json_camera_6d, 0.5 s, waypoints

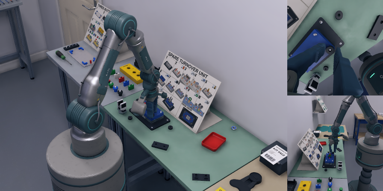R 37 102 2058, 3 81 58, -41 54 -74, 29. Base. Camera 2218, -2 -81 -58
{"arm": {"position": [0.037, 0.102, 2.058], "rotation": [0.912, 0.217, -0.347, -0.409, 0.538, -0.737], "gripper": 0.029}, "base": [0.000, 0.000, 0.000]}

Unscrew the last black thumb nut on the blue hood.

{"arm": {"position": [0.029, 0.094, 2.069], "rotation": [-0.044, 0.580, -0.813, -0.999, -0.005, 0.051], "gripper": 0.029}, "base": [0.000, 0.000, 0.000]}
